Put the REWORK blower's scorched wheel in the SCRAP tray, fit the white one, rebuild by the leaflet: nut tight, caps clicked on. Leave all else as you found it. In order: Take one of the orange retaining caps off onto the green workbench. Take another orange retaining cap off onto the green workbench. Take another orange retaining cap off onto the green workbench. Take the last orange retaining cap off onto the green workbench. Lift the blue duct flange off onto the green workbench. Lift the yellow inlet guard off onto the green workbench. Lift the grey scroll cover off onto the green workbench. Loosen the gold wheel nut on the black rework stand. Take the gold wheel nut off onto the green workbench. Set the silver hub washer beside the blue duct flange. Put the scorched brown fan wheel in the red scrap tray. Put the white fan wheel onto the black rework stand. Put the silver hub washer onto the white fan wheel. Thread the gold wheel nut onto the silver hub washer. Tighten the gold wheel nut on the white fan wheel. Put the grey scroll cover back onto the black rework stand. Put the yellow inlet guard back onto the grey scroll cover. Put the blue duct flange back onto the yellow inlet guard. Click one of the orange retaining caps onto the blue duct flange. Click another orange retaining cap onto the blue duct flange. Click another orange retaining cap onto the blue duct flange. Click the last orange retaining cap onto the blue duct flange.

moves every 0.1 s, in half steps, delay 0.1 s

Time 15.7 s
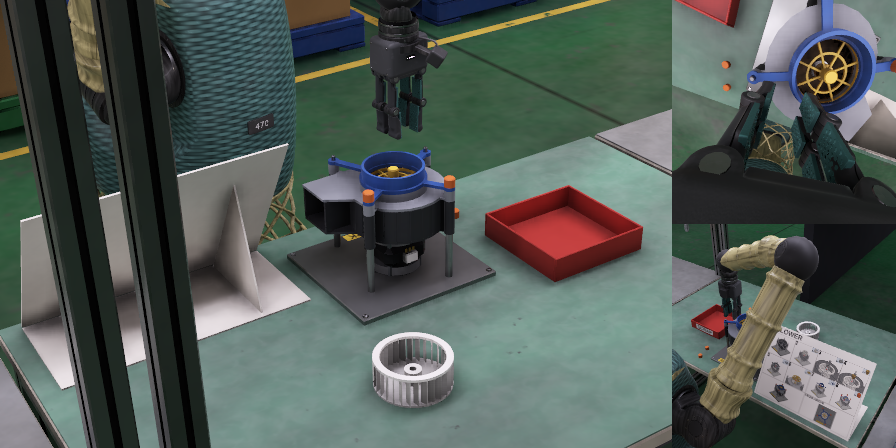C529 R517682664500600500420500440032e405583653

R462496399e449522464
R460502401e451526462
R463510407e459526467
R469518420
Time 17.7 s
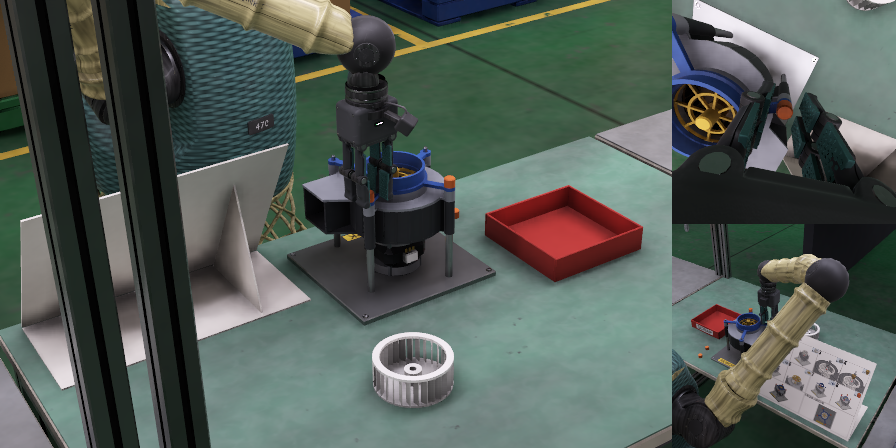C529 R505695633499600500420499440032e395593640

hold
hold
hold
hold
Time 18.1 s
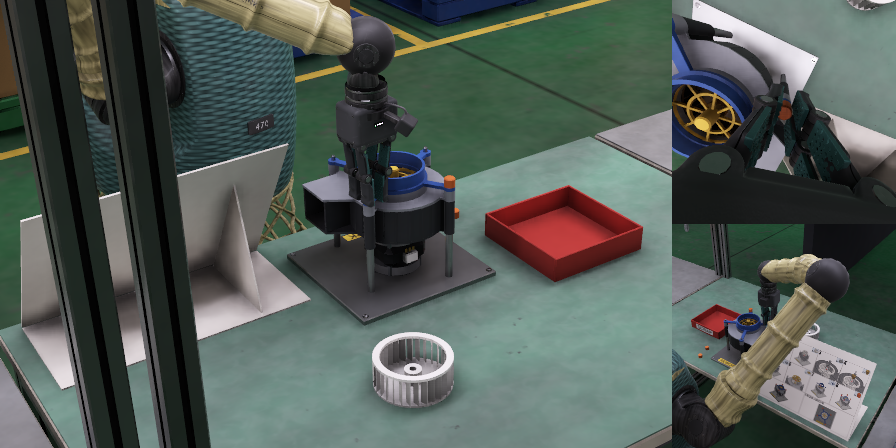C529 R505695633499600500420499440014e395593640

R500488502
R500474500
R500458500
R504458497
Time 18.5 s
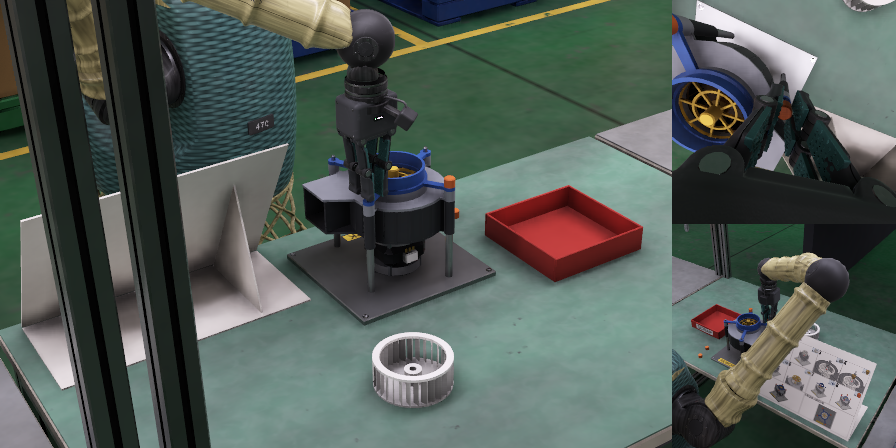C529 R505690633500600500420500440013e393592641

R514478485
R523504469e522514484
R535536455e536528471
R540560448
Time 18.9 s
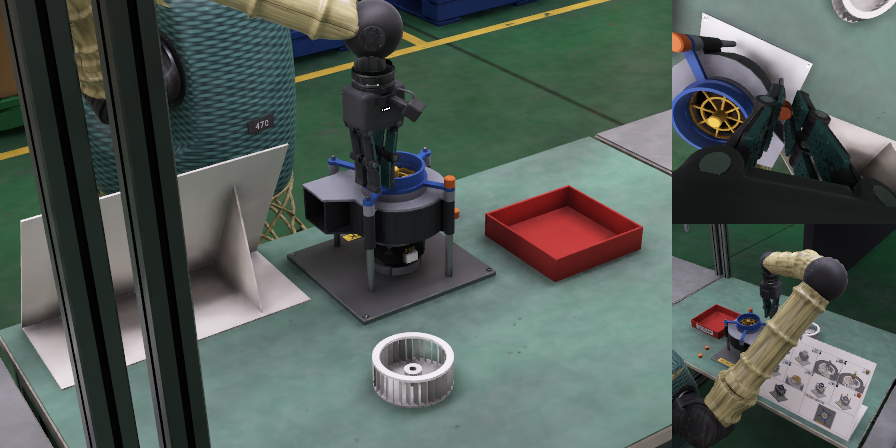C529 R510690627499600500420499440013e398594639

R539574446
R540576448
R538580451e551546467
R536584451
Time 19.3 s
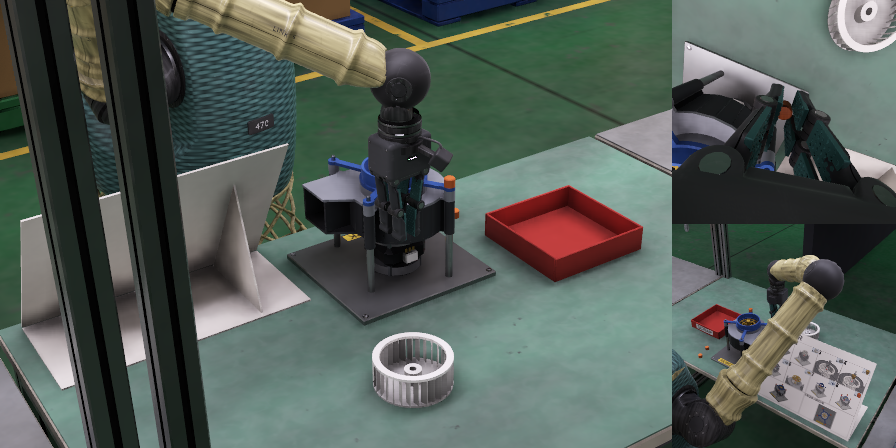C529 R518707615499600501420499440013e410603632

R533588456
R530590462e546548473
R525590469e540550473
R518588474500502498500e535546478
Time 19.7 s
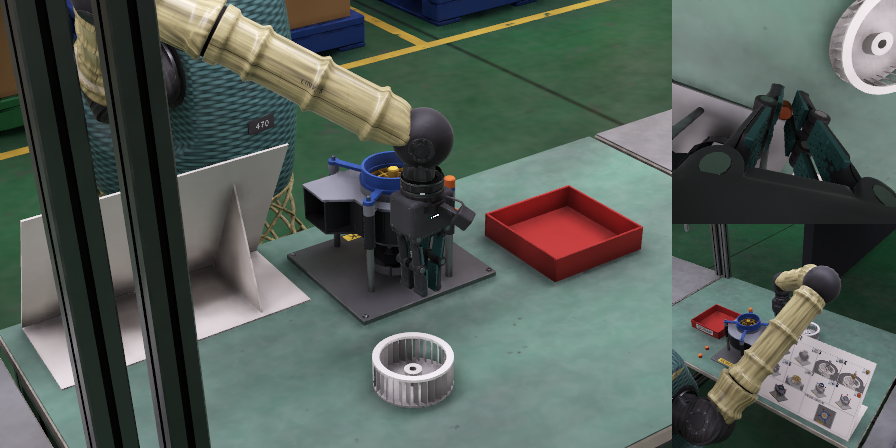C529 R525726607499600500420499440013e421614626

R510572486e526534485
R504552497e514522489
R498532502498500498500e507512495
R498518500498500498518
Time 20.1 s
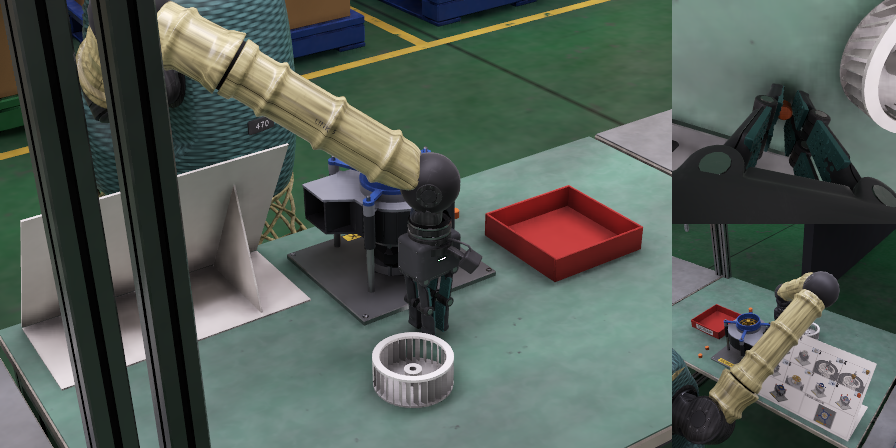C529 R526738605500600500419500441013e425620623

R500508500500500500500
hold
hold
hold
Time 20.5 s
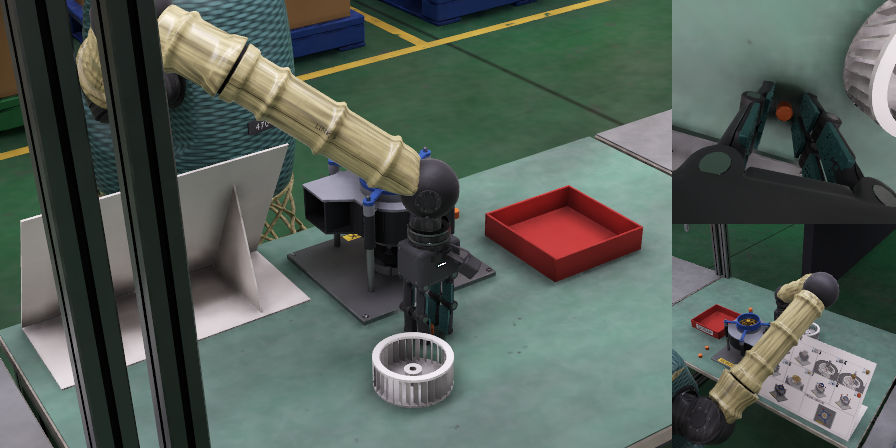C529 R526739605500600500419500441032e425620623

hold
R500488500
R500472500
R500446502
R501424504e478470512
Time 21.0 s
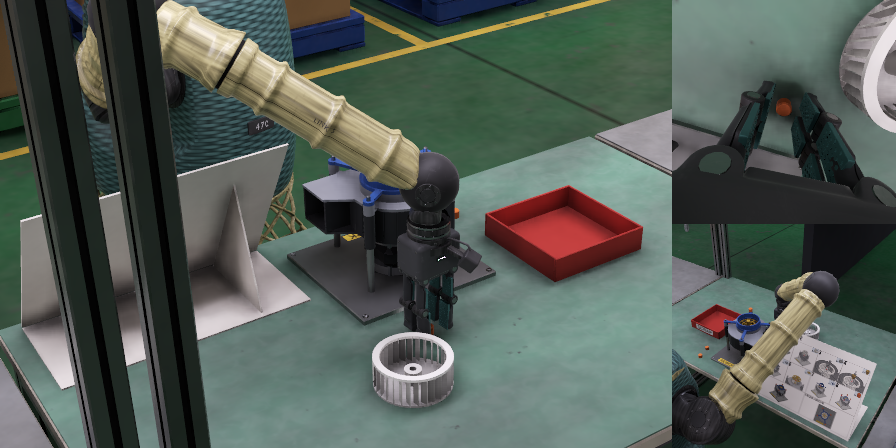C529 R526736605500600500419500441032e425619624

R503408506e474466515
R504402509e477462520
R505400517e482460526
R509402527e487458529
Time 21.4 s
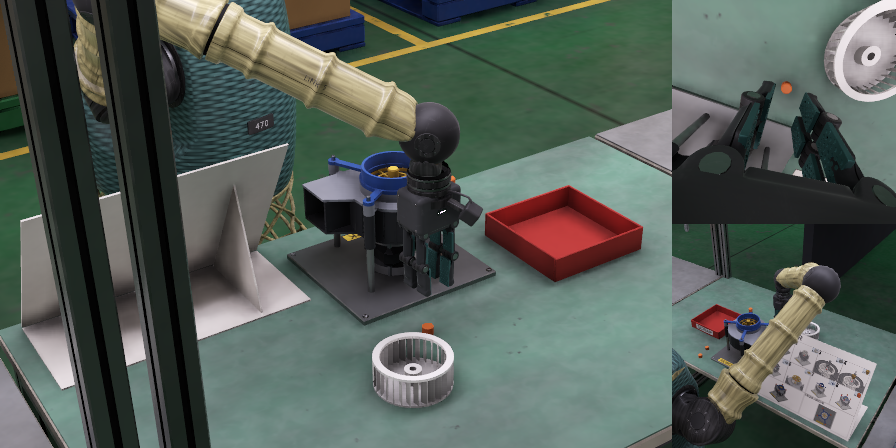C529 R527713607500600500419500441032e418609629

R514412544500502500500e495460531
R519422560e502460534
R523432571e508462535
R524440579e513464536
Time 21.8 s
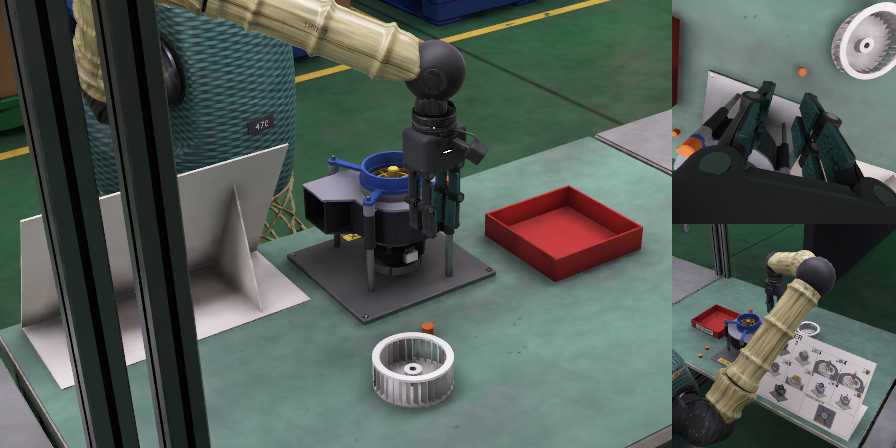C529 R530695619500600500419500442032e418600636

R525448585e517466538
R525450583e517468538
R524464577e518474533
R519482564e519482525
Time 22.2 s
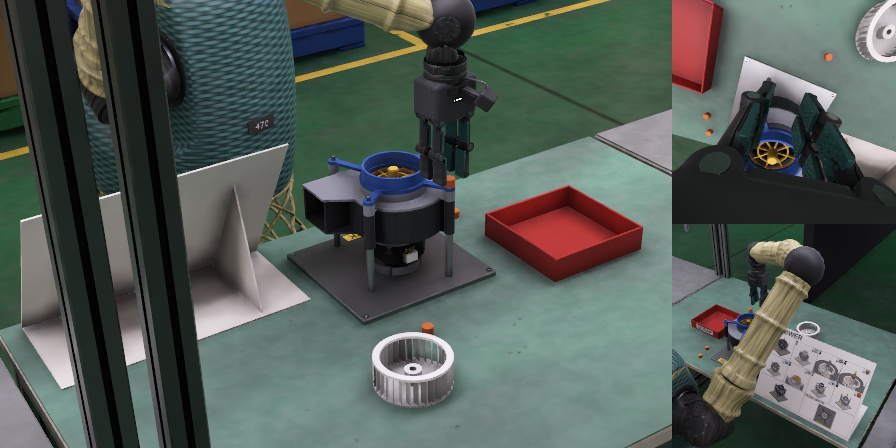C529 R535685636500600499419500442032e421593645

R513502540e517492513
R505514517e511500502
R501512506e504504497
R500504502500502500500
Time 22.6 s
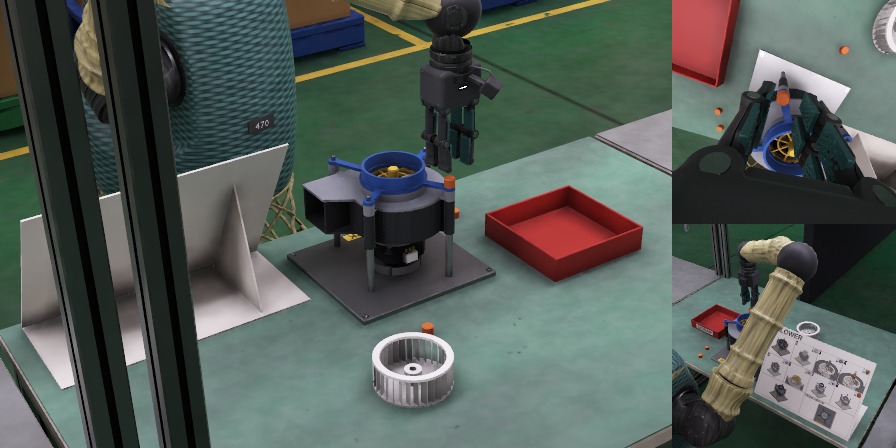C529 R537686642500600500419500442032e423591647

hold
hold
R500508500
R502520500
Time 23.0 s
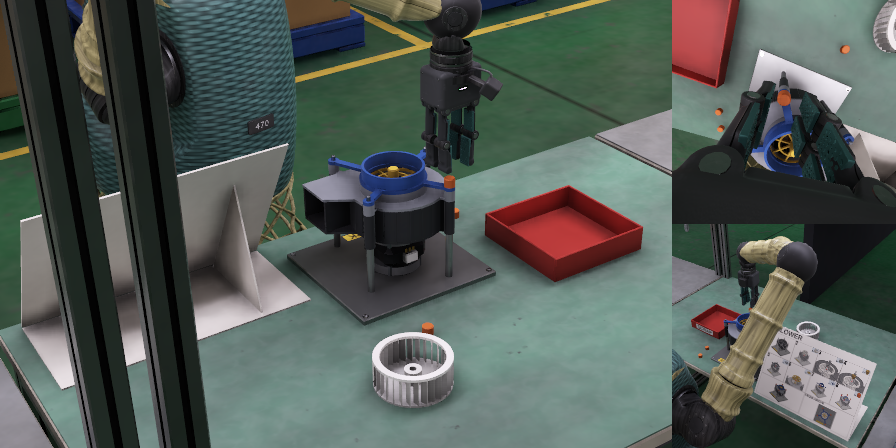C529 R537686642500600500418500443032e424592647

R502532500
R500538502
R500530502
R500518500
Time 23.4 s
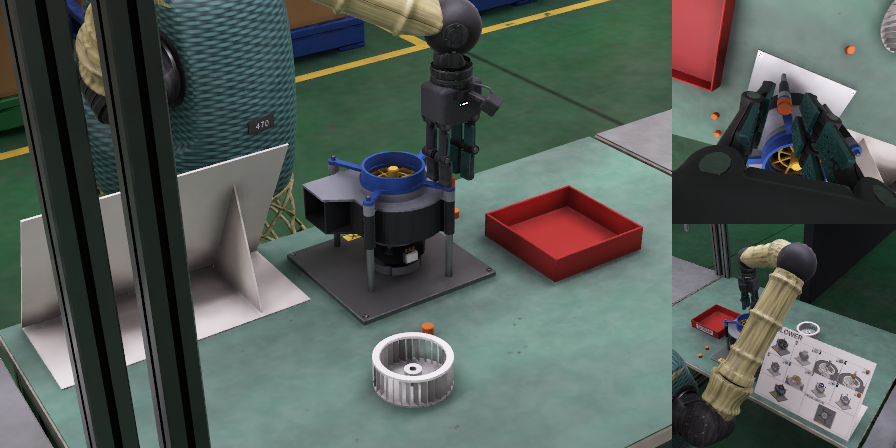C529 R537694642500600500418500442032e426593646

Re498508490
R500502500
hold
R500500502500500500477
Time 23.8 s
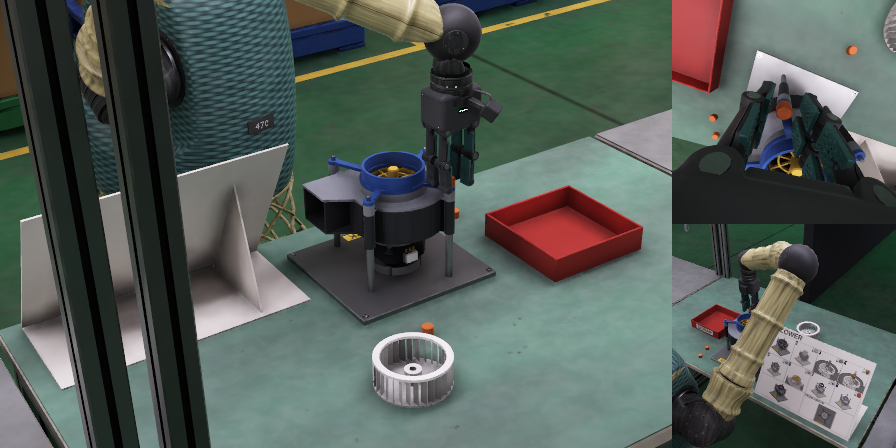C529 R537695642500600500418500443032e426594645

hold
hold
hold
hold
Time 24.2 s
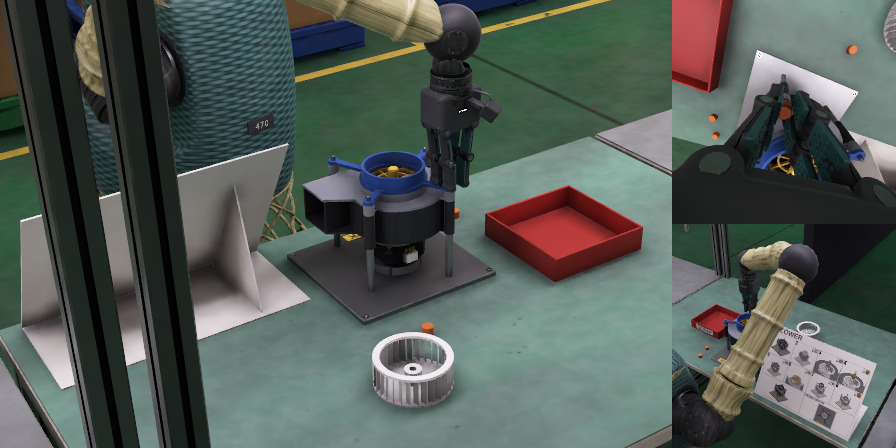C529 R537695642500600500418500443014e426594645

hold
R502486500
R502470500
R501458496
R501462486
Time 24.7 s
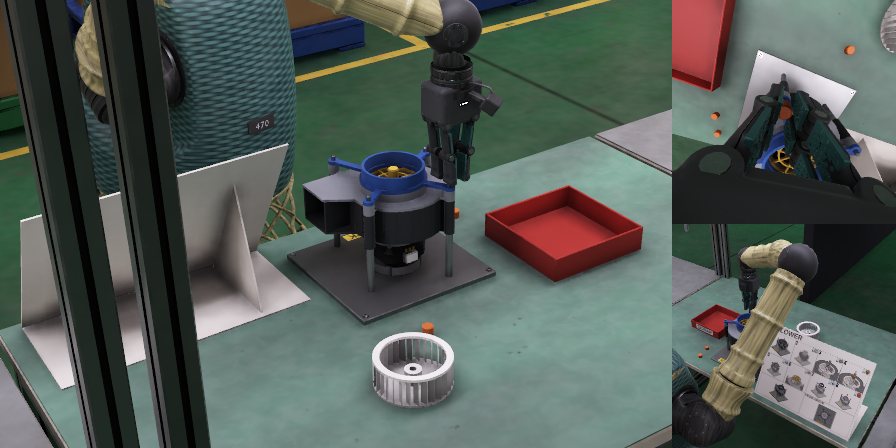C529 R537690642500600500418500442013e425593646

R505492460
R508526433
R510552417e515546461
R509566413e517552456
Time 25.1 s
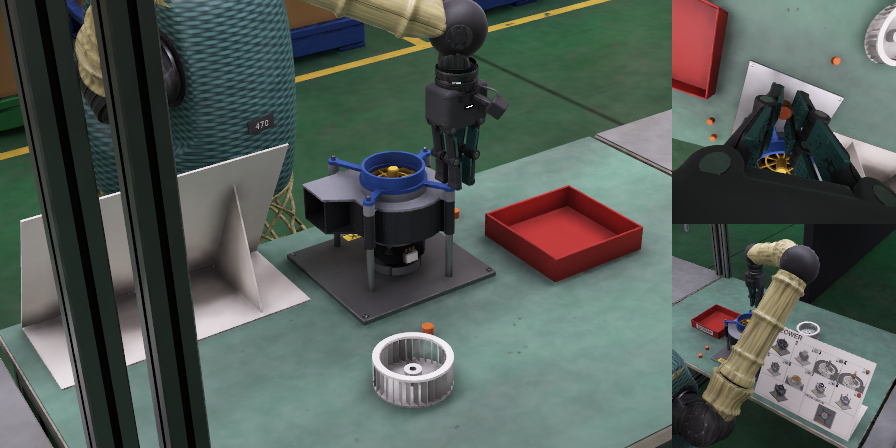C529 R539693629499600500418500442013e426598641

R508576421e521552460
R508584432e524550463
R506596444e525550467
R504604457e525550471
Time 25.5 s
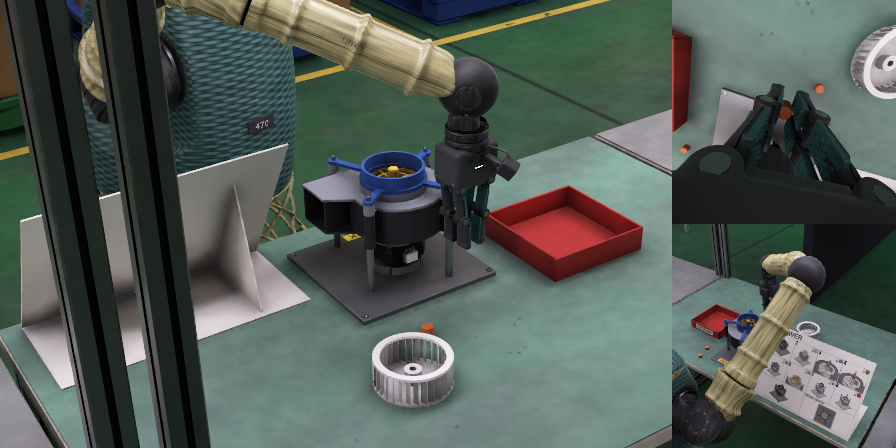C529 R541712614499600501418500443013e432610633

R503606473e526550475
R501604484e526548477
R501588492500502498500e522538484
R500566498e516528489
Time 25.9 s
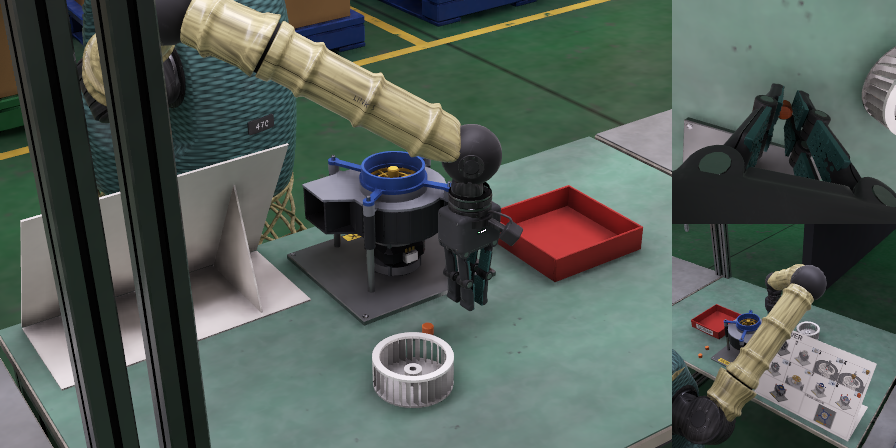C529 R541733609500600500418500443013e437620628

R498540502e511516494
R498522502500500500518e508510497
Re504506497
R500502500
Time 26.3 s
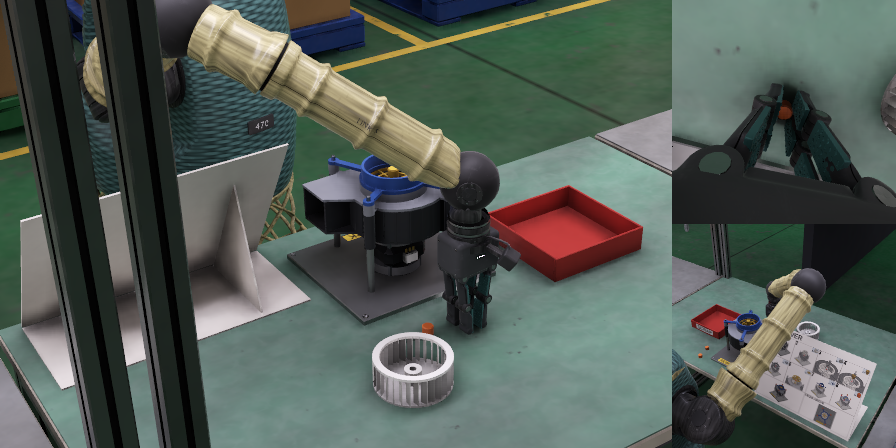C529 R541740609500600501417500444031e439623627

hold
hold
hold
R500486502
R500470502
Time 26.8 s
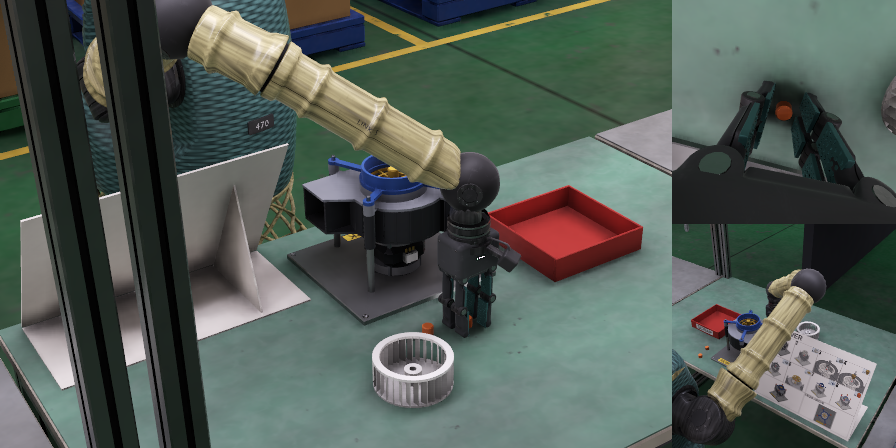C529 R541739609500600501418500443032e439622627

R500444502
R500422502500500500540e478468512
R497404507500500500540e472460515
R492398512500500500540e469456520
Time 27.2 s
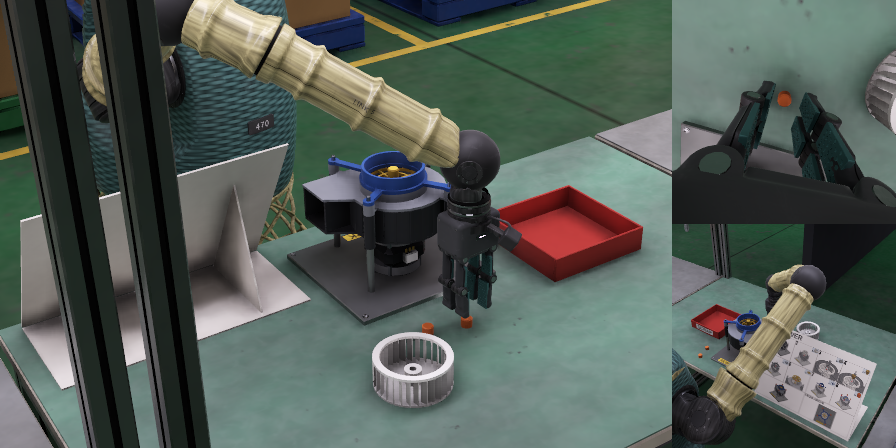C529 R541728609500600500418500443032e436617629

R489396520500500500540e468452524
R485400529500502502540e466452524
R477408541e462450527
R471414552e457450530
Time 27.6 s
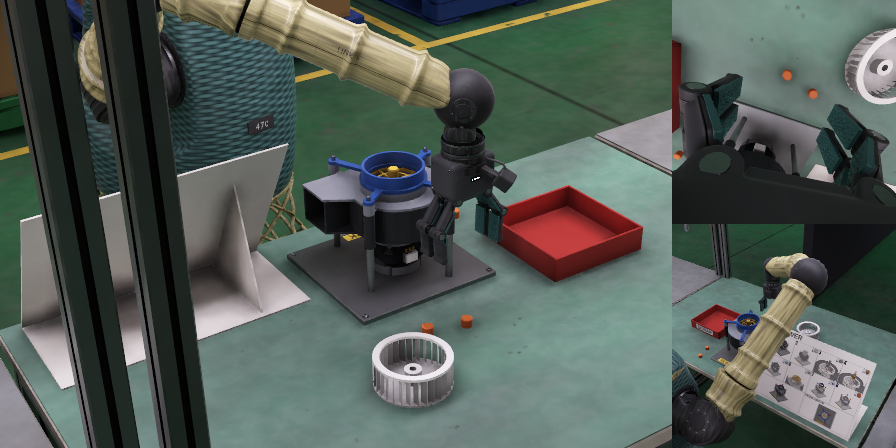C529 R539706613500600500417500444103e428607634

R465426563e453450531
R458438573e451452531
R454454581e449454532
R450464586e449458532
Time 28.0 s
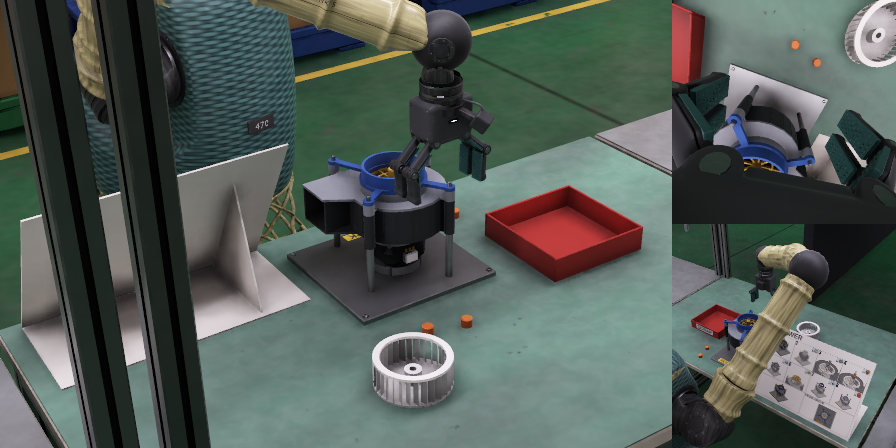C529 R530689629500600500417500444112e415593642

R449474588e451462531
R450484586e454468528
R458502574e467478522
R469518556502502502500e482488513
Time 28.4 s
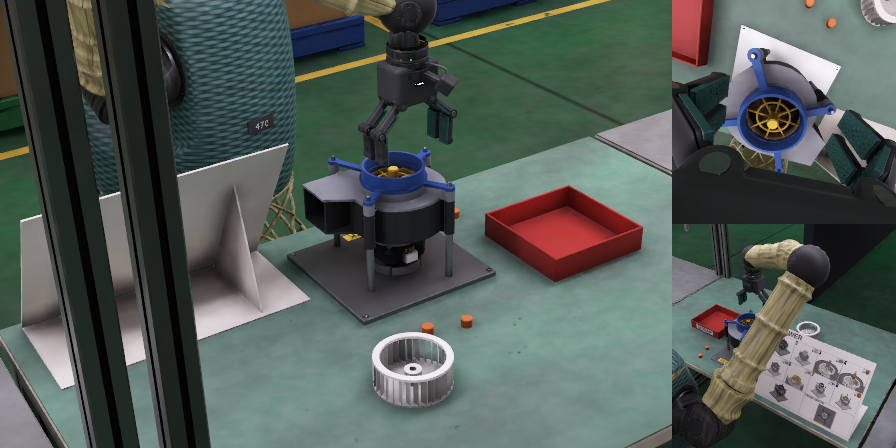C529 R519684647500600499417500444112e405586649

R483530531e496498501
R494530511e505504495
R498518502e505504495
R500506502500500500500e502502498
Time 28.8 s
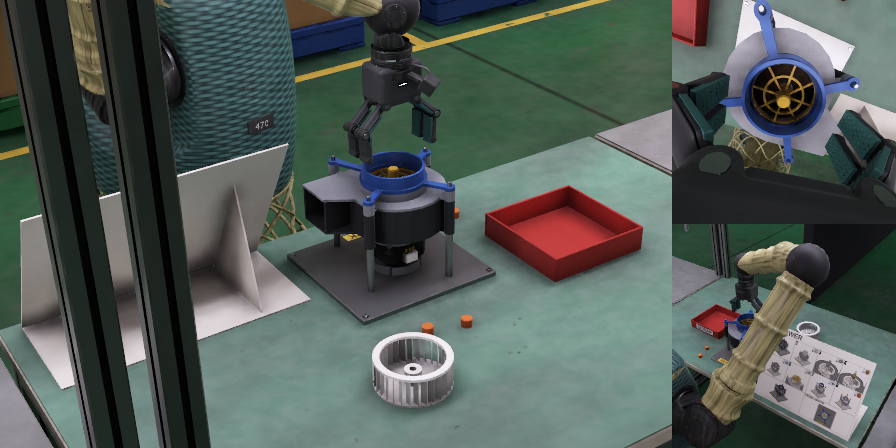C529 R516689653500600500417500445112e405586649

hold
R500500500
hold
hold
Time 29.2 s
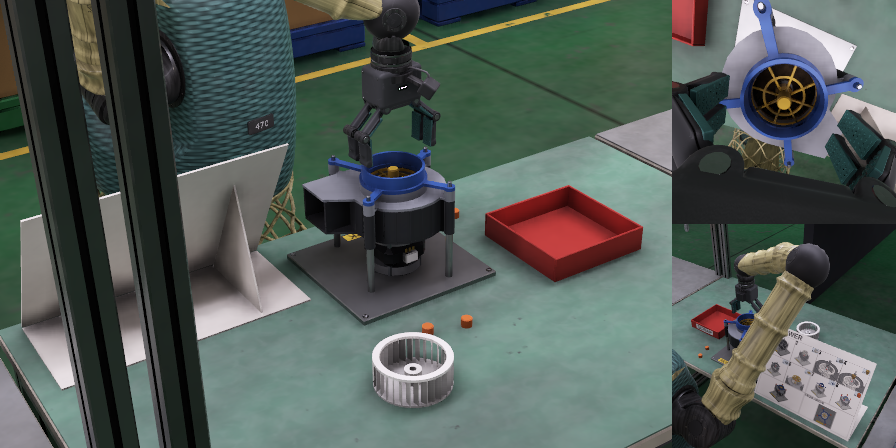C529 R516690653500600500417500445112e405586649

R500508502
R500518502
R500532500
R500538500
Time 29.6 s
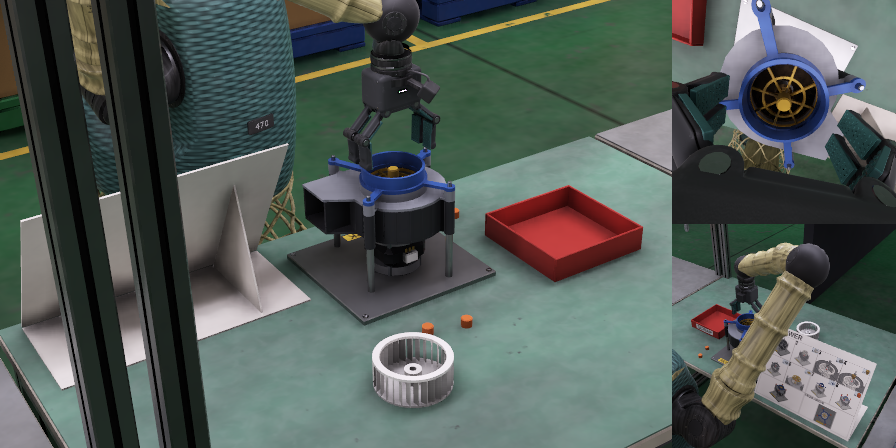C529 R515692653500600500417500445112e407586648

R500530500
R500518500
hold
hold
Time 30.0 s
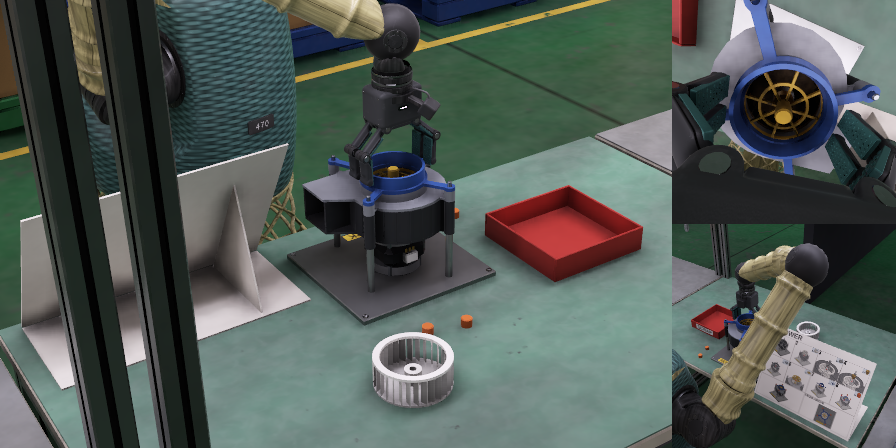C529 R516698653500600500417500445112e409587648

R500500502500500500481
hold
hold
R500500500
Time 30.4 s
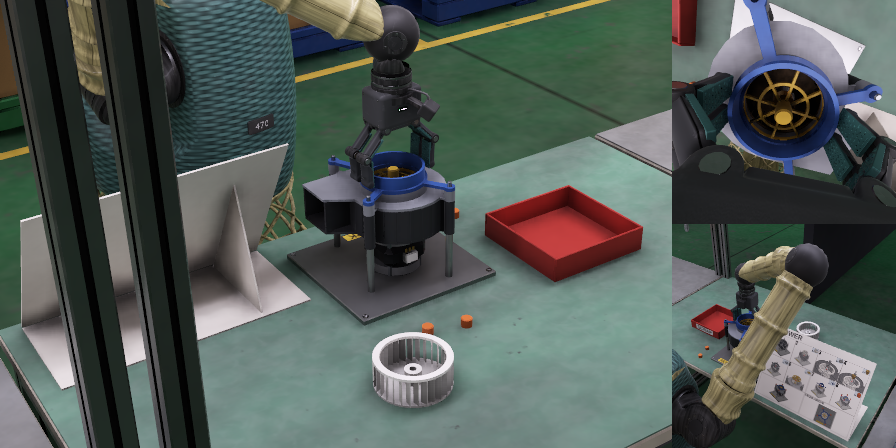C529 R515698653500600500417500445100e409587648

hold
hold
R500486500500500500490e493502497
R502472500e488498500
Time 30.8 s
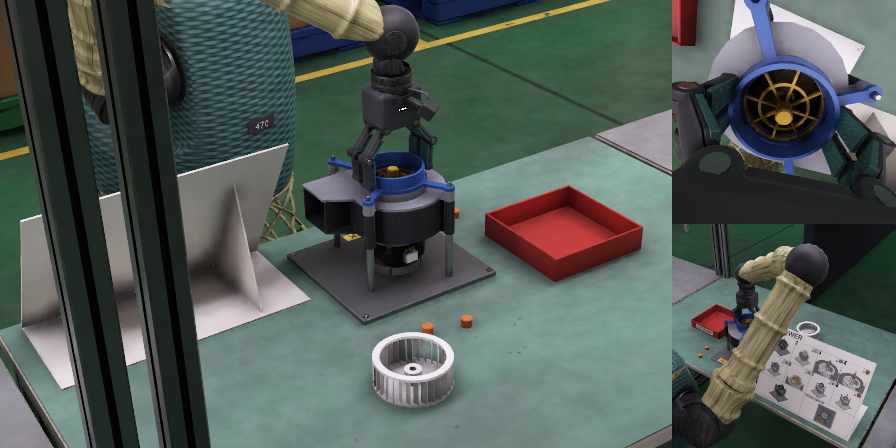C529 R515698653500600500417500445100e409587648

R502460500e487494506
R508456501e494492509
R535466500500498500500e521496506
R565482499e556504504
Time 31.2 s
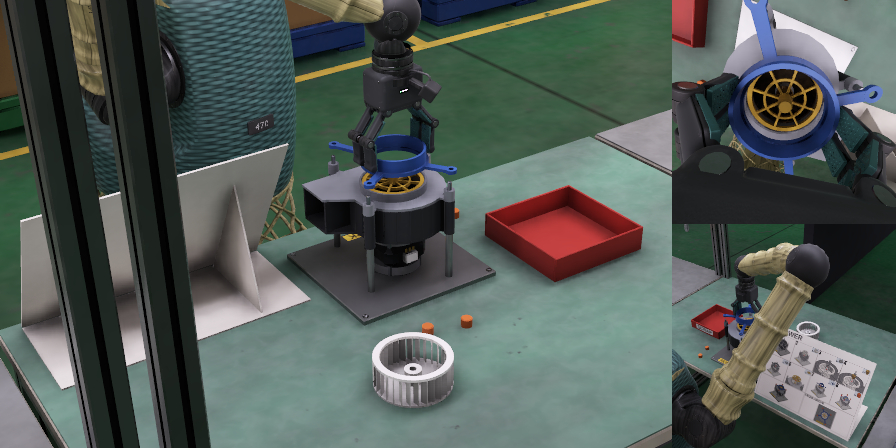C529 R518689653500600500417500444100e408586649

R590498494e584516501
R605506487e596524501
R608512479500498498500e597532499
R605516471e595538497
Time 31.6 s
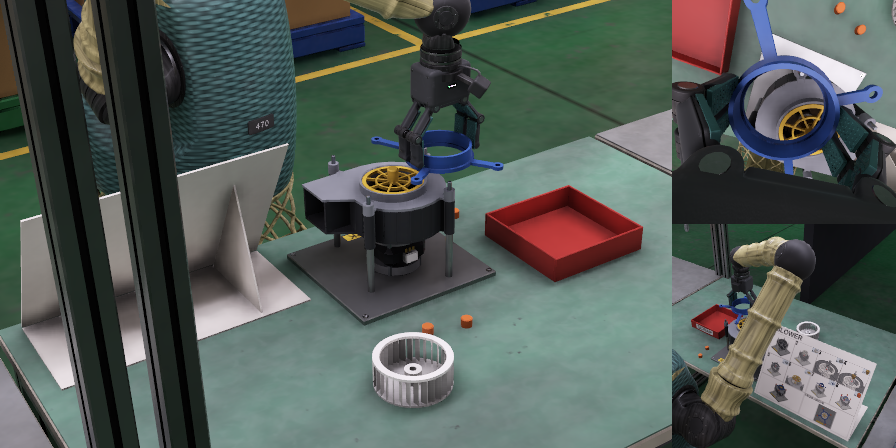C529 R540689650499600501418500443100e428591649

R601520462498498498500e591544496
R600522456e588548494
R594526449e584554491
R587532442e577560490
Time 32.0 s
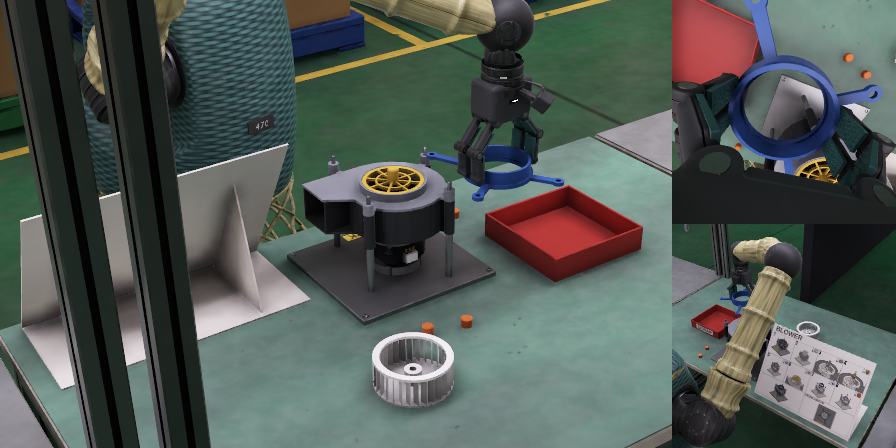C529 R561694641499600501418499443100e448602648

R580542435500498498500
R571552432
R561564434
R552574438497498496500e556574484
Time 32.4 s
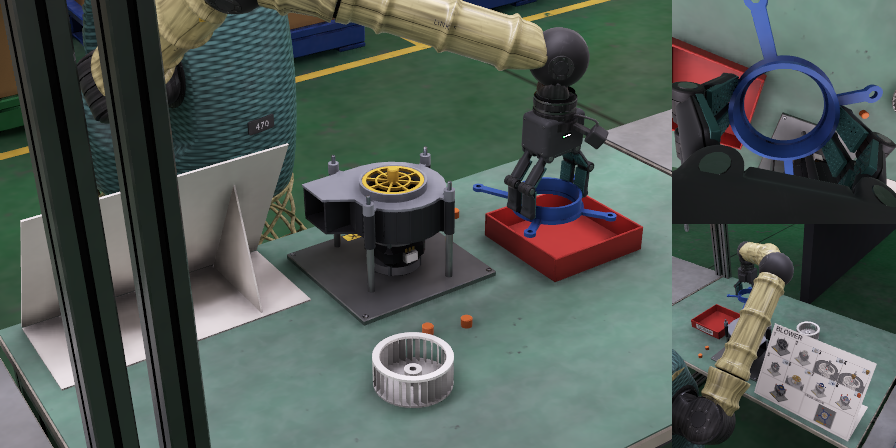C529 R577705627499600501418500442100e464617646

R541586446e545574482
R532594454e540574483
R523602468498498498500e532570484
R513602479e526560487
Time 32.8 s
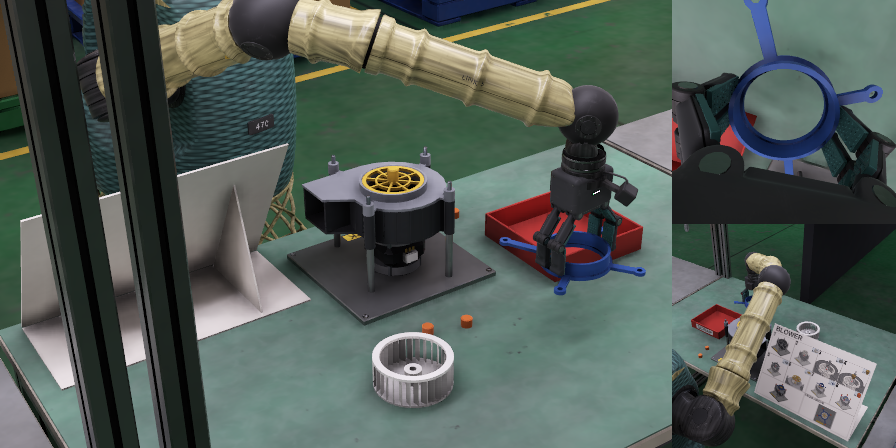C529 R585725617499600501419500441100e473634642

R504584487e516544489
R501562494
R500538498
R498524500500498500512
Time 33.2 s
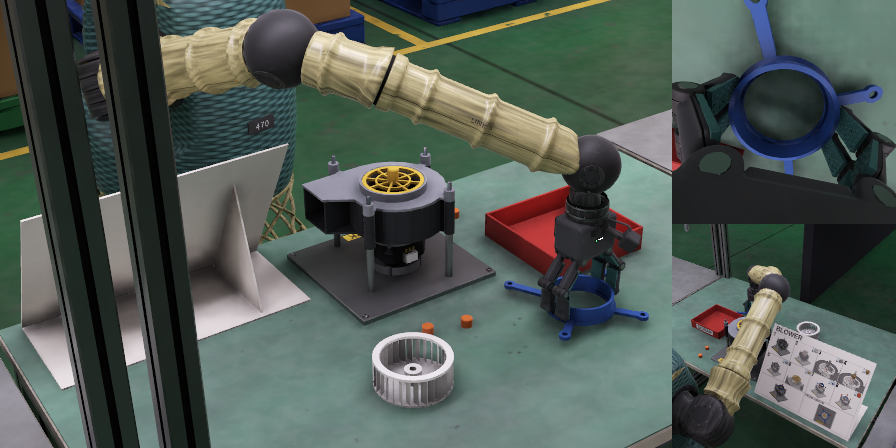C529 R586740615500600500419500441100e476642641

R498510500
hold
hold
hold
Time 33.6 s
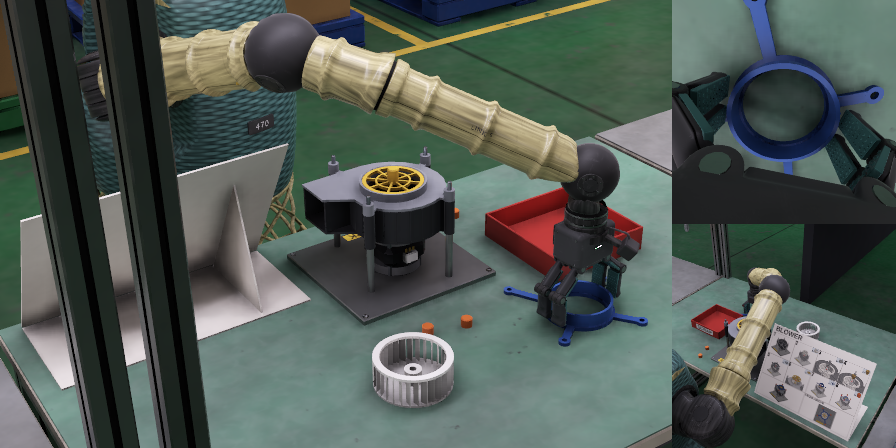C529 R585741615500600500420500440112e476642640

hold
R500486500
R500468500
R500440500
R496418503500500500460e483460507
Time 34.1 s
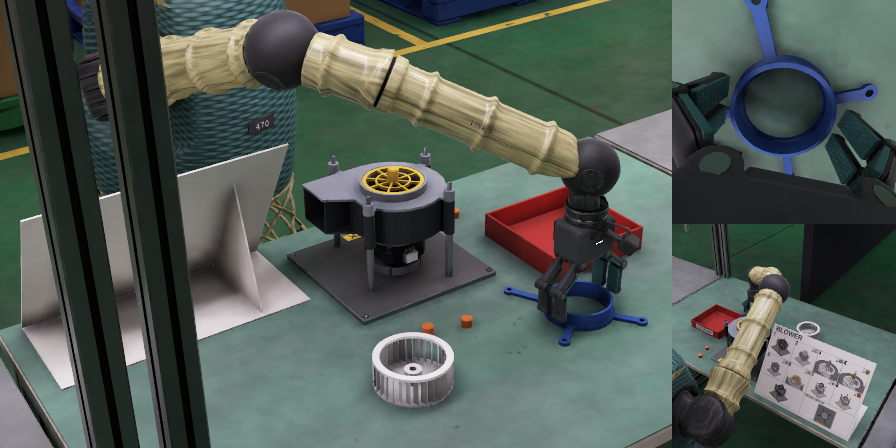C529 R585736615500600500420500440112e475639641

R485402509500500500460e470446503
R470400515500500500460e458434503
R454406525e446426504
R439416533500498502500e435424501
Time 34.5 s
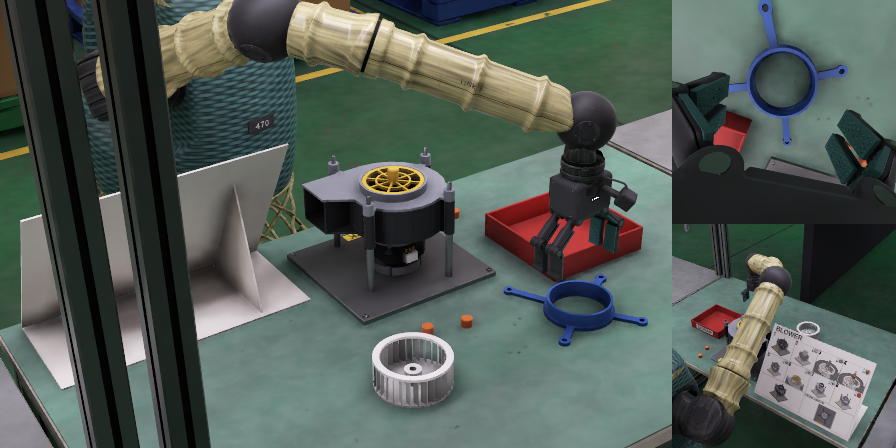C529 R581716618501600500420500440110e466625642

R428426539500498502460e427424501
R422436542502498502460
R417444545502498502468
R413450546e416436505
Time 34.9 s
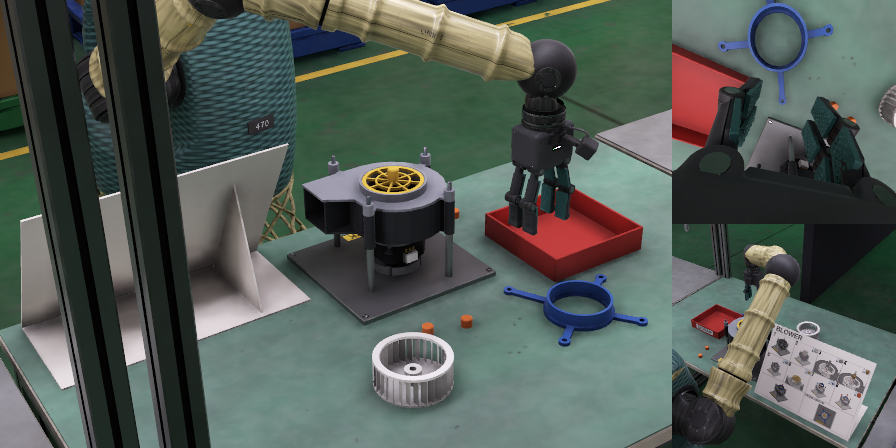C529 R565701626501600500421500439036e449608643

R411454548e413442503
R409458549e414448505
R409464549502498502500e414452509
R408468551e413456512
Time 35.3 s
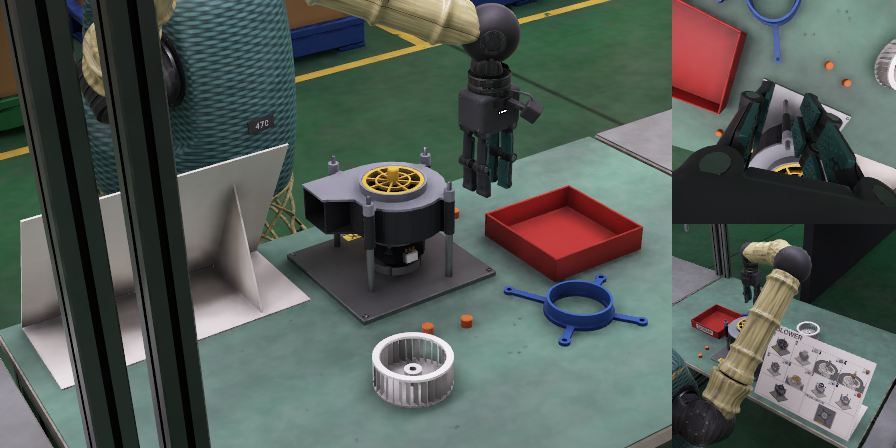C529 R546691637501600500421500438033e429596645

R406468551e413460512
R406472551e413466512
R411482548500498502500e419472512
R420494543e431480510
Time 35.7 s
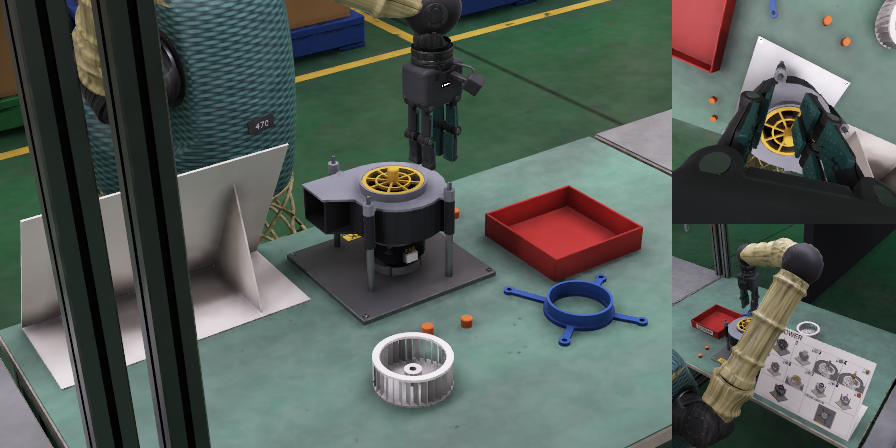C529 R526685648501600500422501438033e410588648

R444506530
R470516515
R489516506503498504500
hold
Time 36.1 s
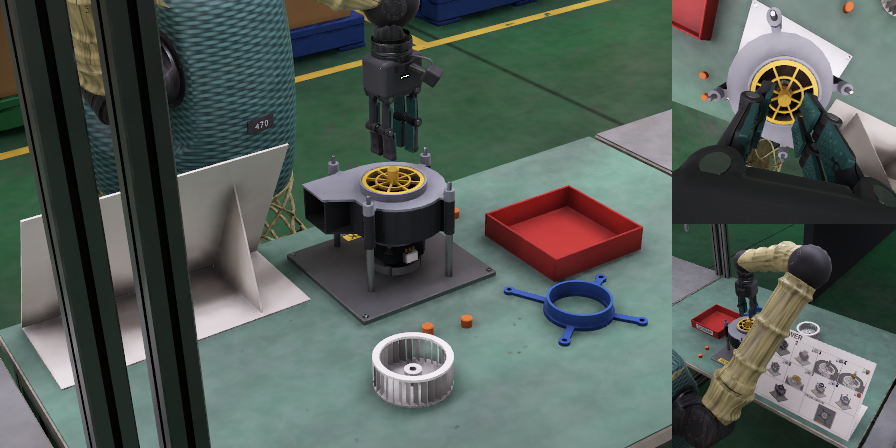C529 R516686653501600500423500437033e404586648

hold
hold
R500510502
R500522500
